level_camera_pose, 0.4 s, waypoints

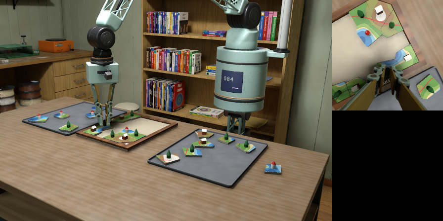R -251 452 1318, 0 100 0, -94 0 -35, 14. Camera 1298, 1 29 96, 100 -2 0
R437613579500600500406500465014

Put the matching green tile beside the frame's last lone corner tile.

R437613579500600500406500465029
